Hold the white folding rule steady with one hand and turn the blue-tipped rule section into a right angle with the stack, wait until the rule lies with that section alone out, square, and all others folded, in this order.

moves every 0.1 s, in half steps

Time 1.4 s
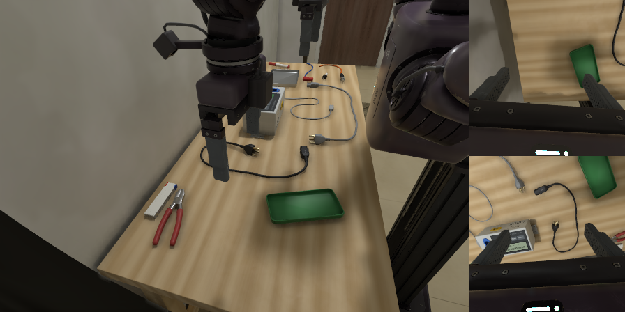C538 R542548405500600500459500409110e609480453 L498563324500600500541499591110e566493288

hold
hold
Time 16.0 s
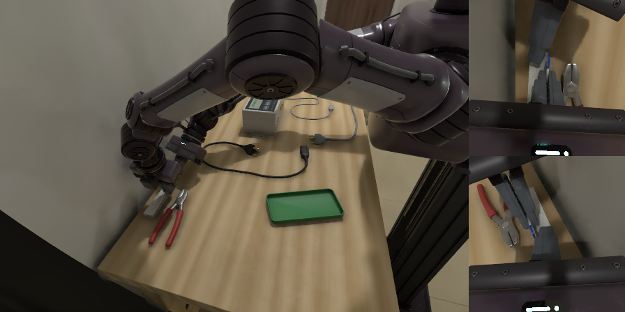C538 R445627376451558434419499559000e548564447 L447627369503596529594507468002e508523317

L494486498520502496500
L492480498528500492500
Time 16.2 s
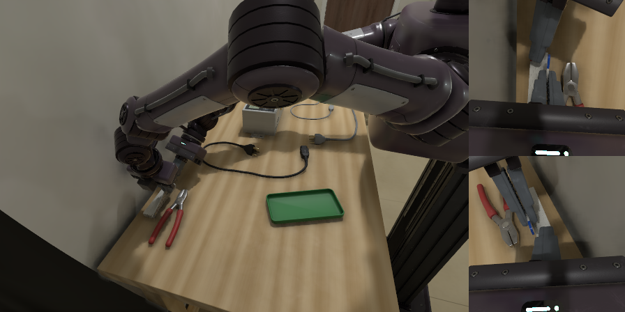C538 R445627376451558435419499559000e548564447 L447626369505594534594507467002e509524314

L493478496532500491500
L494478494532500491500
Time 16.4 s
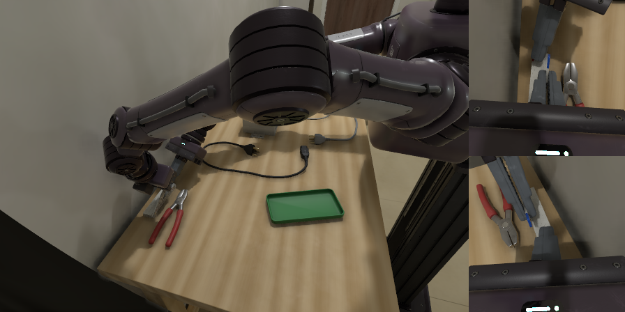C538 R445627376451558435420499559000e548564447 L447623368509589545594507468003e509527309

L494478492530498492507
L493478489525498493500
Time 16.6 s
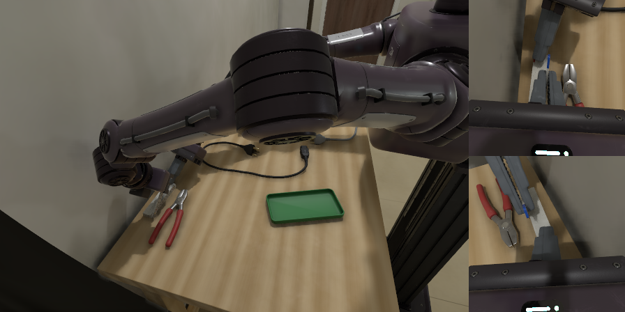C538 R445627376451558435420499559000e548564447 L446621367513581557595507469003e510530305

L493478487521500494500
L492480485514500496500
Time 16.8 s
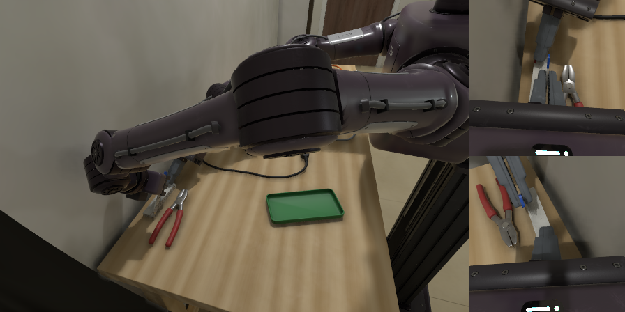C538 R445627376451558435420499559000e548564447 L446618366516576563595506469003e510532302

L490482484509498499500
L491484483506498500507
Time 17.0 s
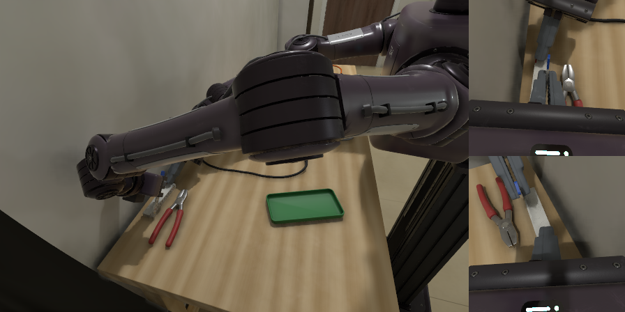C538 R445627376451558435420499559000e548564447 L445617365516575565595506469003e510533301

L489486480
L489488480502500501507
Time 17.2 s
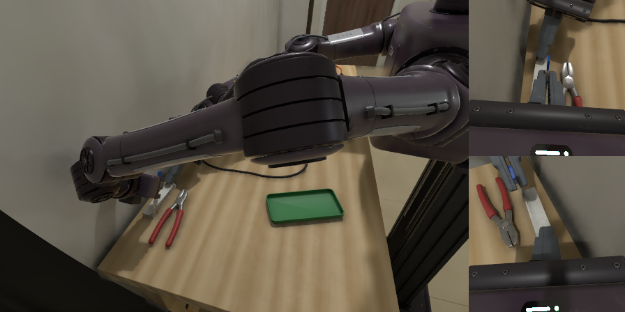C538 R445627376451558435420499559000e548564447 L444615362517573566595506470004e511533300

L489490480
L490490478
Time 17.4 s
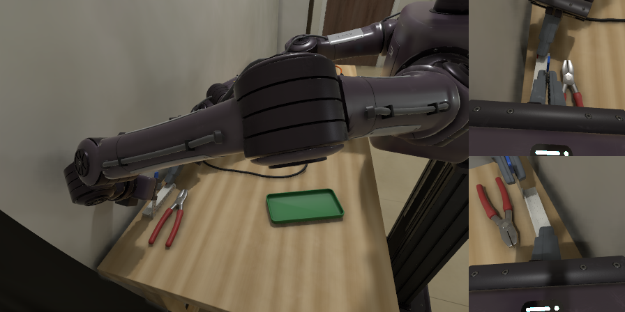C538 R445627376451558435420499559000e548564447 L444614360517573566595506469004e511534300

L490492478499498502500
L492494479
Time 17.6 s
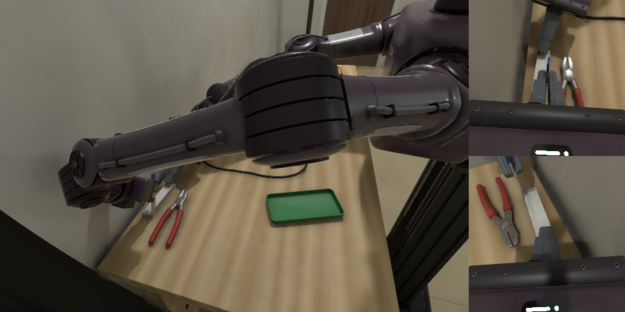C538 R445627376451558435420499559000e548564447 L443613358517573567595506470004e511533300

L490496478
L490498478
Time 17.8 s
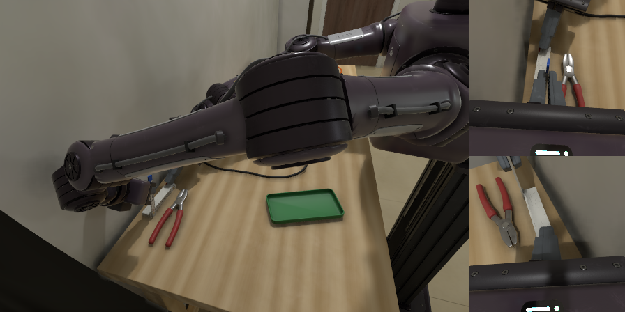C538 R445627376451558435420499559000e548564447 L442613357517573567595506470004e511533300

L493502481
L493504483
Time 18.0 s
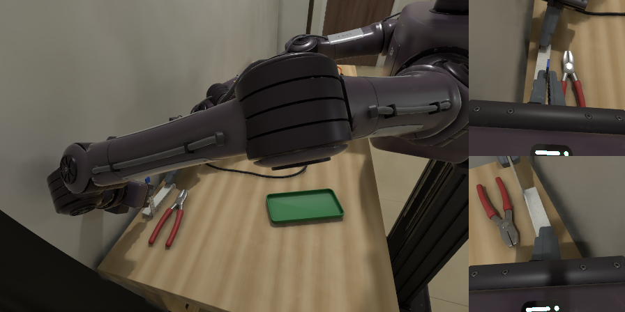C538 R445627376451558435420499559000e548564447 L441612354517572567595506470004e511533300

L494504486
L495504490
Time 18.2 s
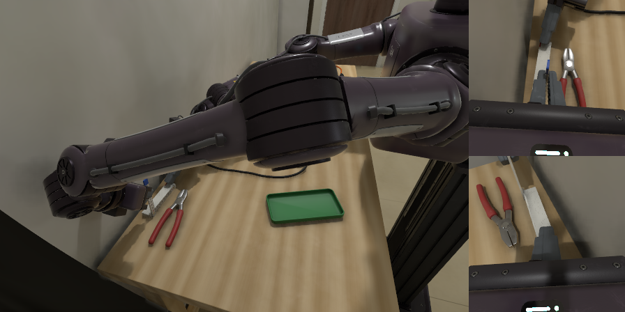C538 R445627376451558435420499559000e548564447 L441612353517572567595506470004e511534300

L496504492
hold
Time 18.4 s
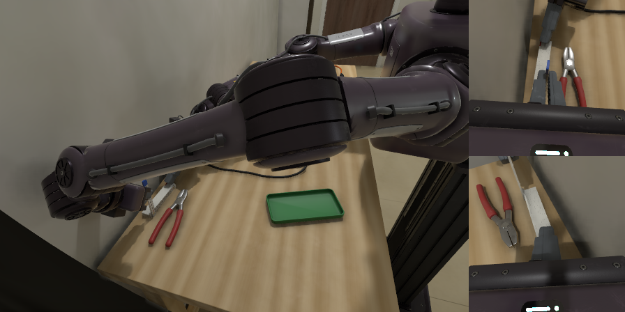C538 R445627376451558435420499559000e548564447 L441612353517572567595506470004e511534300

L497504495
hold
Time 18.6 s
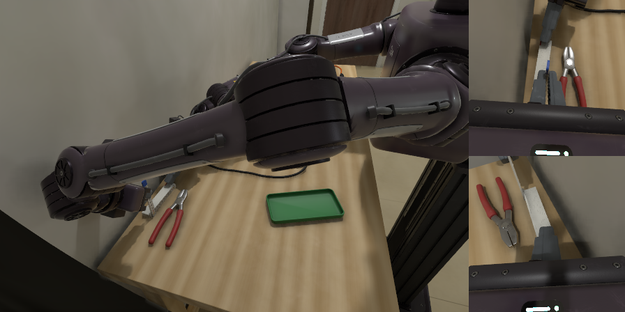C538 R445627376451558435420499559000e548564447 L441612352517573567595506470004e511534300

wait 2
L499504496
L497504495
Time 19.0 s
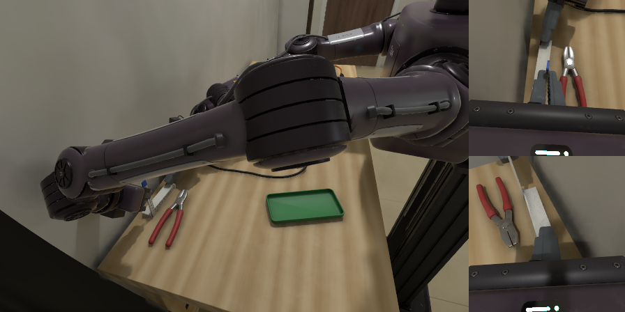C538 R445627376451558435420499559000e548564447 L440612352517573567595506470003e511534300

L497504495
hold
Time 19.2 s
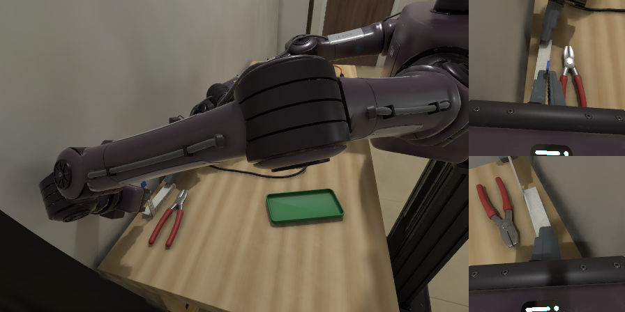C538 R445627376451558435420499559000e548564447 L440612352517573567595506470004e511534300

hold
L500500500500500500500
hold
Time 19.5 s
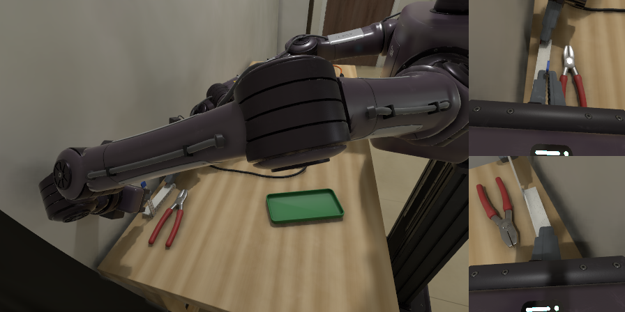C538 R445627376451558435420499559000e548564447 L440612352517572567595506470003e511534300

L499500502
hold
L499500502500500500531
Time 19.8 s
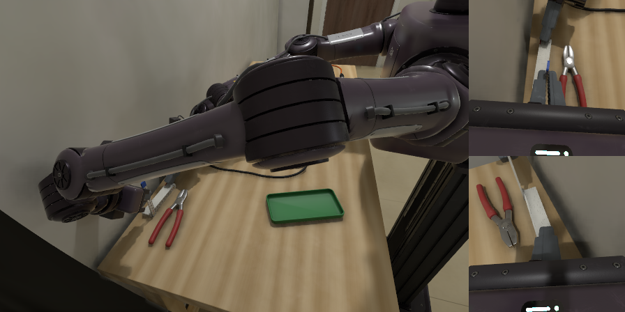C538 R445627376451558435420499559000e548564448 L440612352517572567595506469003e511534300

hold
hold
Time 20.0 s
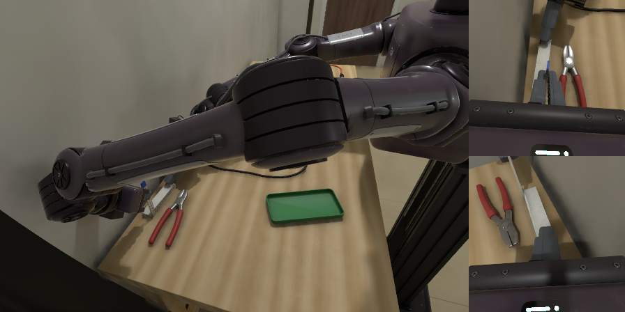C538 R445627376451558435420499559000e548564448 L440612352518572567595506469003e511534300

L499500502499498502500
hold
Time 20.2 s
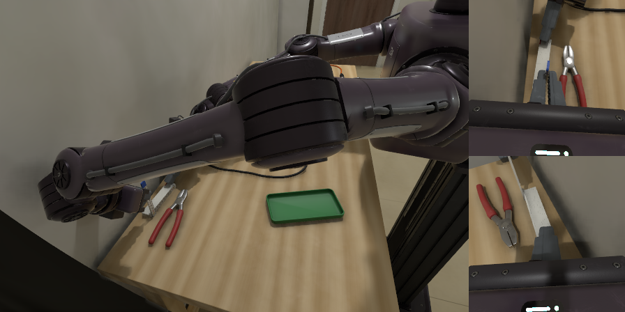C538 R445627376451558435420499559000e548564448 L440612352517573567595506469010e511534300

hold
L502500501
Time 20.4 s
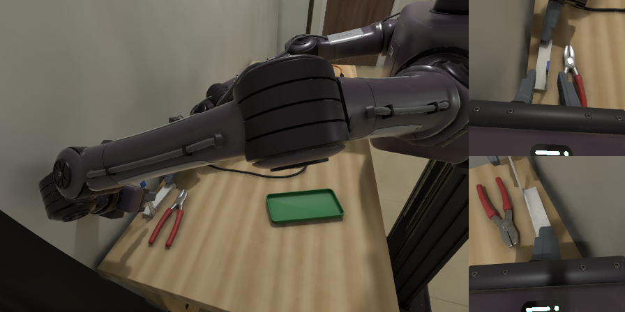C538 R445627376451558435420499559000e548564448 L440612352517573567595506470034e511534300

hold
R507526504 L501500496
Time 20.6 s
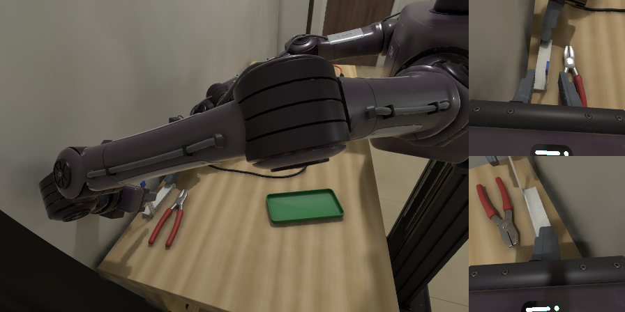C538 R445627376451558435420499559000e548564448 L440612352517573567595506470034e511534300

R507514504 L499498489497500501500
R509496505 L496492480492498504500
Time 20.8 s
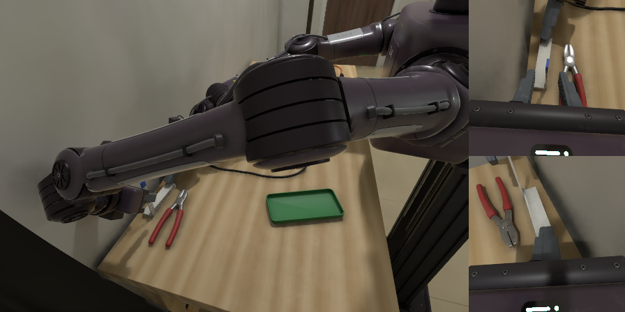C538 R445627376452559435420500559000e548564448 L440612351516573566595506470034e511533300

R513472506 L497480468489498507500
R520448508503500499534 L504468461487500509500
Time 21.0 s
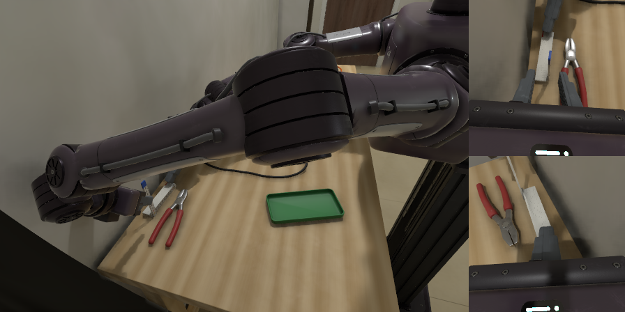C538 R445625377453560436420500560000e548562450 L439611347514576563595507470034e513531299

R535432515 L516460455484500510500
R547432517500500500500 L528460456482500509500
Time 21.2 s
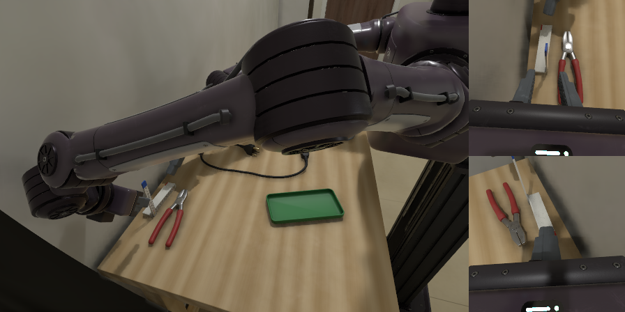C538 R448620378453561436420500560000e549557456 L439608344512579560595509470034e515525297

R554438516 L540462460482500509500
R552450514 L544468465484500510500
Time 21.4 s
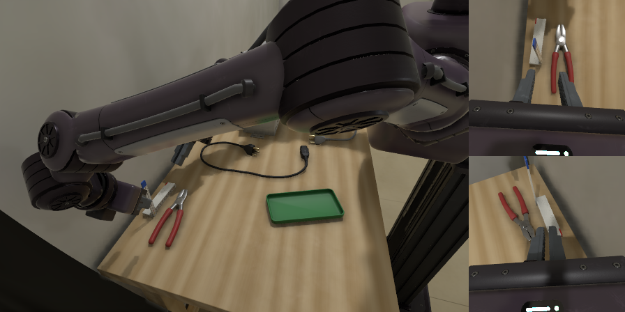C538 R453612380452560436420500560006e552552464 L442604339509583555595510470034e520519295

R543464509 L539476474487500507500
R530478505 L530486484492500504500
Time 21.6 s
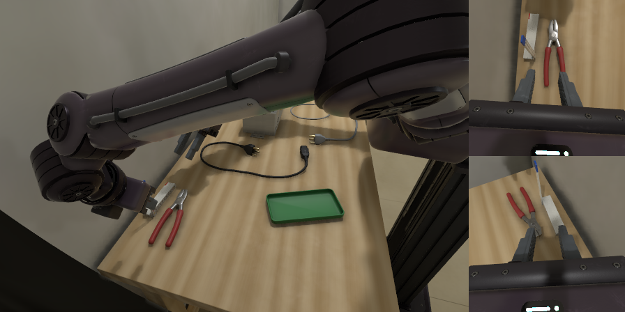C538 R459606381452560436420500560034e554550469 L448600334505587550594512469034e525515292

R514492502 L514494494496500501500
R504498501
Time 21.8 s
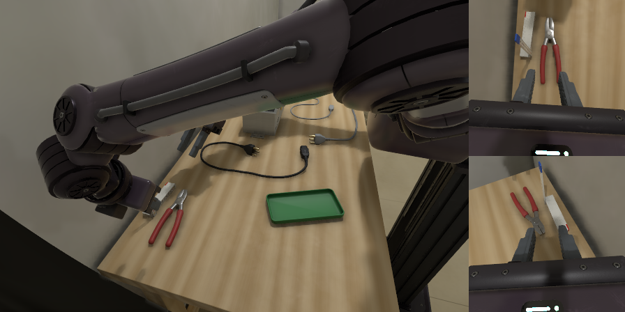C538 R461606381452561436420500560034e555549470 L450599333504587548594513469034e527514291

hold
hold
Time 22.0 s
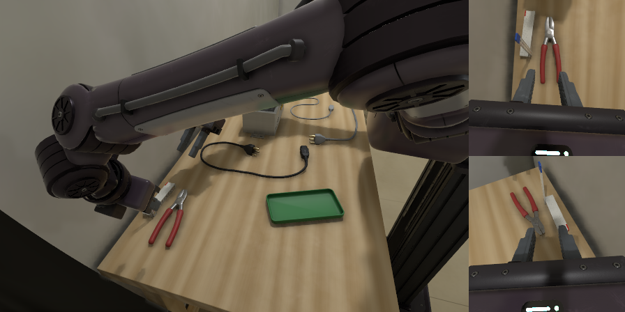C538 R461606381453561436420500560034e555549470 L449599333505588548594512469034e526514292

hold
hold
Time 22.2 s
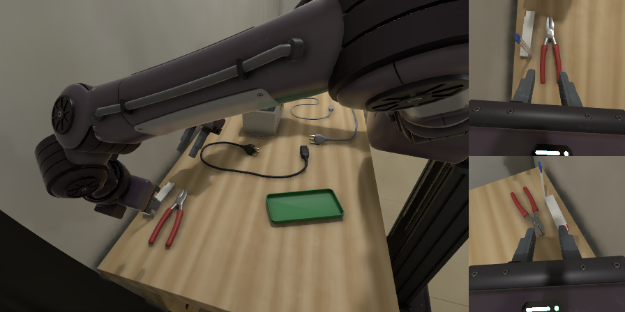C538 R461606381453561436420500560034e555549470 L449599334505588548594512469034e526514292

L506496502
L506494502
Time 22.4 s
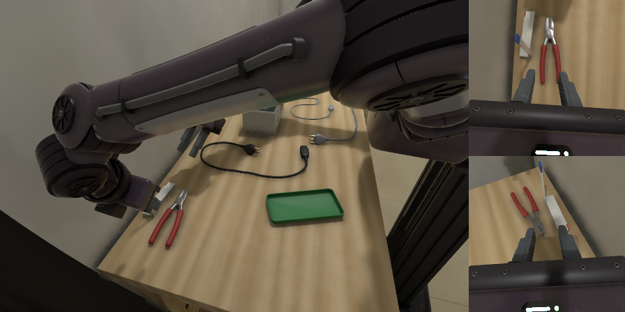C538 R461606381453561436420500560034e555549470 L450599334505587548594512469034e527513292

L506496502
hold
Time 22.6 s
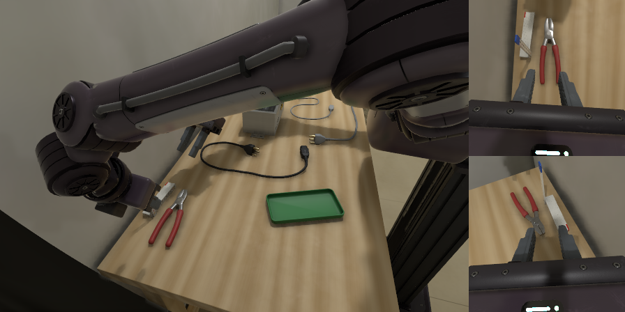C538 R461606381453561436420500560034e555549470 L450599334505587548594512469034e527513291

hold
hold
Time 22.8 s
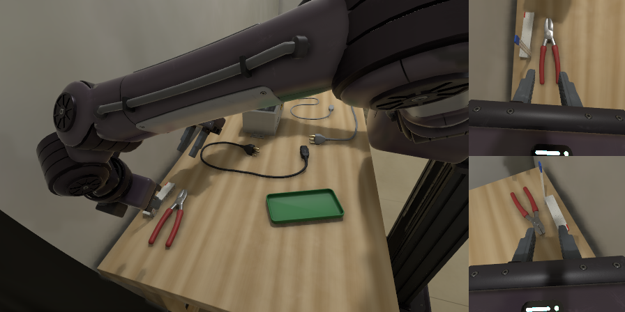C538 R461606381453561436420500560034e555549470 L450599334505587548594512469034e527513291

hold
hold
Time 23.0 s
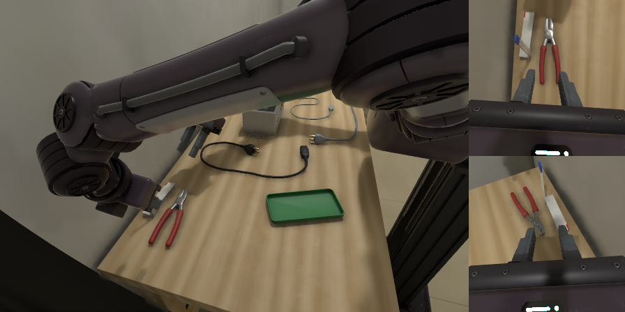C538 R461606381453561436420500560034e555549470 L450599334505587548594512469034e527513291

hold
hold
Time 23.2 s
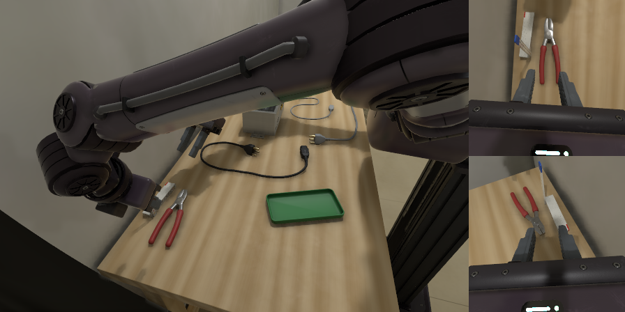C538 R461606381453561436420500560034e555549470 L450599334505587548594512469034e527513291

hold
hold
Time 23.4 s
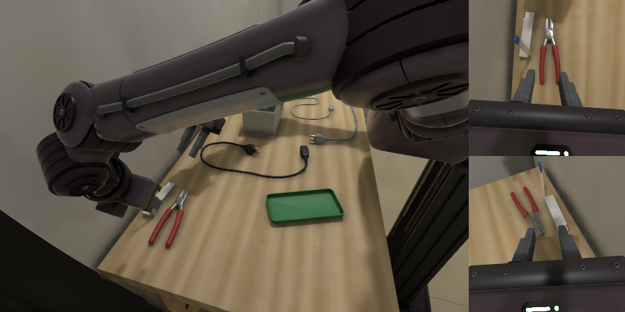C538 R461606381453561436420500560034e555549470 L450599334505587548594512469034e527513291

hold
hold
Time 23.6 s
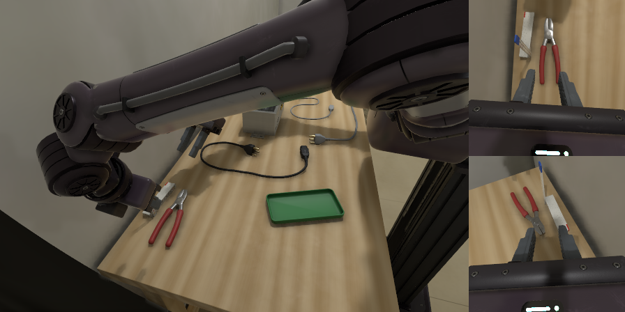C538 R461606381453561436420500560034e555549470 L450599334505587548594512469034e527513291

hold
hold
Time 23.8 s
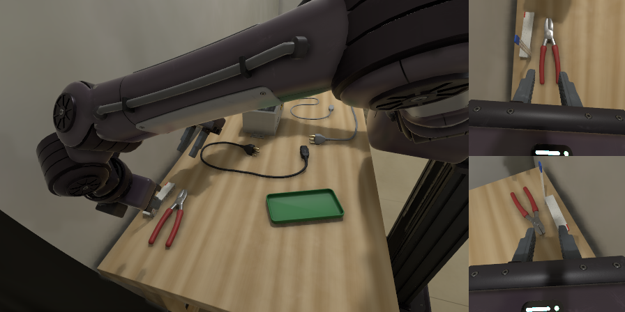C538 R461606381453561436420500560034e555549470 L450599334505587548594512469034e527513291

hold
hold
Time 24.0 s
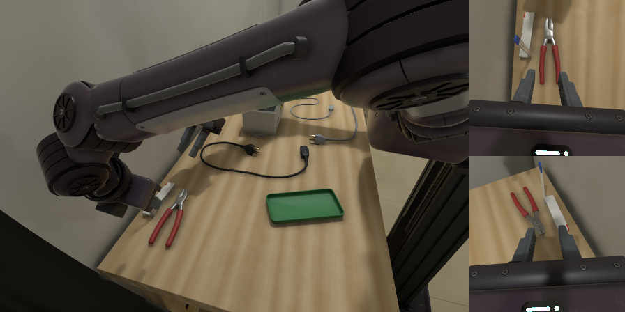C538 R461606381453561436420500560034e555549470 L450599334505587548594512469034e527513291

hold
hold
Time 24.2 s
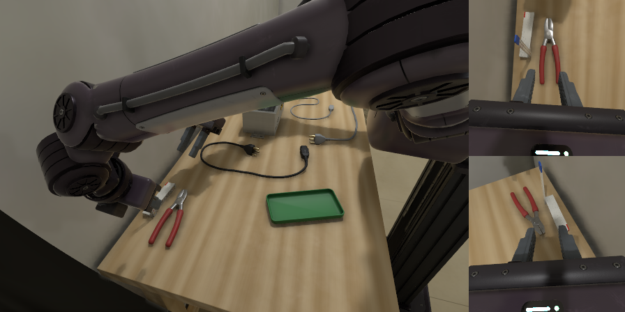C538 R461606381453561436420500560034e555549470 L450599334505587548594512469034e527513291

hold
hold
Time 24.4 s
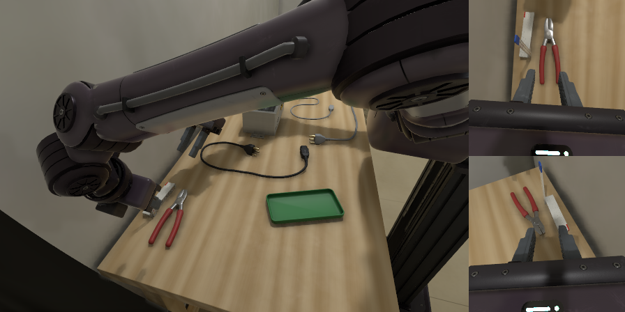C538 R461606381453561436420500560034e555549470 L450599334505587548594512469034e527513291

hold
hold
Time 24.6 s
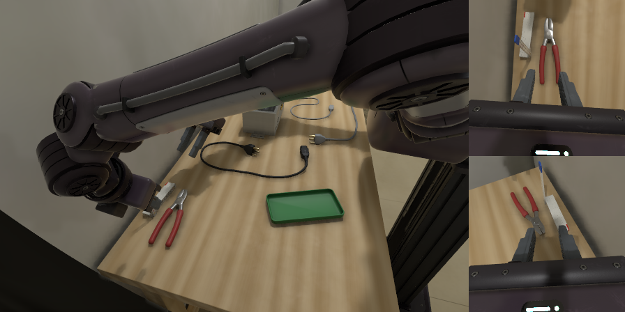C538 R461606381453561436420500560034e555549470 L450599334505587548594512469034e527513291

hold
hold
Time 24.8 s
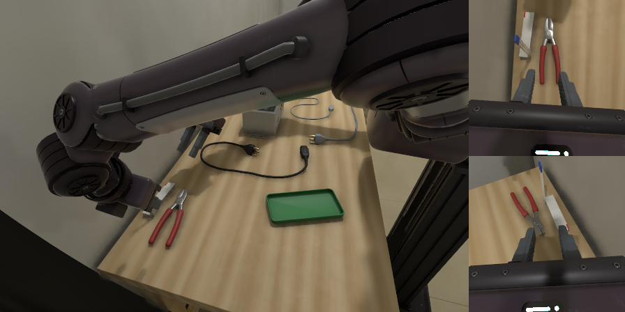C538 R461606381453561436420500560034e555549470 L450599334505587548594512469034e527513291

hold
hold
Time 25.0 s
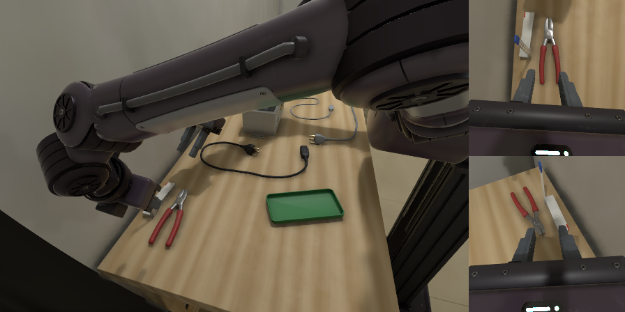C538 R461606381453561436420500560034e555549470 L450599334505587548594512469034e527513291

done
